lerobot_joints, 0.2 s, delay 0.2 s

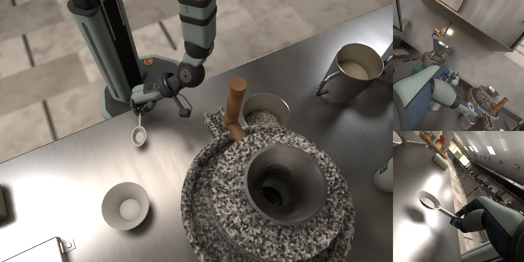R joints 111 3 -10 113 30 -42 140, 247 -393 34, -25 -22 -94, -89 -33 31, 0, tips 12 35 103, 14 43 105, 5 35 59, -8 34 48. L joints 138 38 22 98 -41 -14 27, 556 73 417, -16 -98 -12, -99 16 0, 81, tips 13 10 103, 18 -89 104, 3 -89 105, -11 -90 102. Torso joints 755. Camera 535 -717 768, -15 40 -91, 94 33 -1
{"right_j1.pos": 111.2, "right_j2.pos": 3.5, "right_j3.pos": -9.6, "right_j4.pos": 112.5, "right_j5.pos": 30.3, "right_j6.pos": -42.2, "right_j7.pos": 139.5, "right_grip.pos": 0, "right_thumb_x.pos": 12.4, "right_thumb_y.pos": 35.3, "right_thumb_z.pos": 103.5, "right_index_x.pos": 14.5, "right_index_y.pos": 42.9, "right_index_z.pos": 104.7, "right_middle_x.pos": 4.8, "right_middle_y.pos": 34.7, "right_middle_z.pos": 58.7, "right_ring_x.pos": -8.2, "right_ring_y.pos": 33.8, "right_ring_z.pos": 47.8, "left_j1.pos": 137.7, "left_j2.pos": 37.6, "left_j3.pos": 22.0, "left_j4.pos": 97.7, "left_j5.pos": -40.9, "left_j6.pos": -14.4, "left_j7.pos": 26.7, "left_grip.pos": 100, "left_thumb_x.pos": 12.6, "left_thumb_y.pos": 10.3, "left_thumb_z.pos": 103.3, "left_index_x.pos": 17.8, "left_index_y.pos": -89.0, "left_index_z.pos": 104.3, "left_middle_x.pos": 3.3, "left_middle_y.pos": -89.5, "left_middle_z.pos": 105.3, "left_ring_x.pos": -10.6, "left_ring_y.pos": -90.1, "left_ring_z.pos": 102.1, "t1.pos": 755.3}

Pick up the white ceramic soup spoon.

{"right_j1.pos": 112.0, "right_j2.pos": 3.4, "right_j3.pos": -9.7, "right_j4.pos": 113.2, "right_j5.pos": 30.4, "right_j6.pos": -42.3, "right_j7.pos": 139.3, "right_grip.pos": 0, "right_thumb_x.pos": 13.9, "right_thumb_y.pos": 42.6, "right_thumb_z.pos": 101.2, "right_index_x.pos": 15.8, "right_index_y.pos": 35.9, "right_index_z.pos": 102.2, "right_middle_x.pos": 4.8, "right_middle_y.pos": 33.8, "right_middle_z.pos": 60.9, "right_ring_x.pos": -8.2, "right_ring_y.pos": 33.8, "right_ring_z.pos": 47.7, "left_j1.pos": 137.7, "left_j2.pos": 37.6, "left_j3.pos": 22.0, "left_j4.pos": 97.7, "left_j5.pos": -40.9, "left_j6.pos": -14.5, "left_j7.pos": 26.7, "left_grip.pos": 100, "left_thumb_x.pos": 12.6, "left_thumb_y.pos": 10.3, "left_thumb_z.pos": 103.3, "left_index_x.pos": 17.8, "left_index_y.pos": -89.0, "left_index_z.pos": 104.3, "left_middle_x.pos": 3.3, "left_middle_y.pos": -89.5, "left_middle_z.pos": 105.3, "left_ring_x.pos": -10.6, "left_ring_y.pos": -90.1, "left_ring_z.pos": 102.1, "t1.pos": 755.3}
